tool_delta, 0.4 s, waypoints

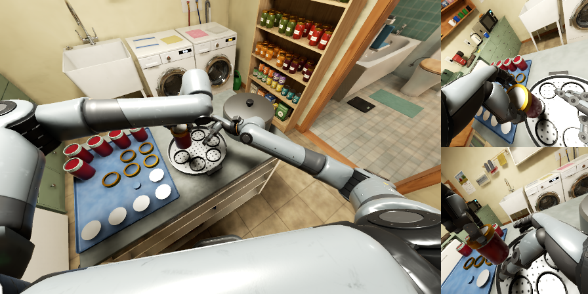R -81 467 421, -86 42 -29, -33 0 95, 96, tips 17 -13 122, 29 106 123, 6 107 125, -13 40 67. L -156 412 398, 0 100 0, 95 0 -30, 65, tips 17 -7 124, 27 -88 125, 6 -89 125, -14 -43 56. Camera 645, 0 81 59, 100 0 0

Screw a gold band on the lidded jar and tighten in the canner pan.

R503500510500500500500t500500500i500500500m500500500r500500499 L504510497500500491485t502473497i499513500m500514498r500500500
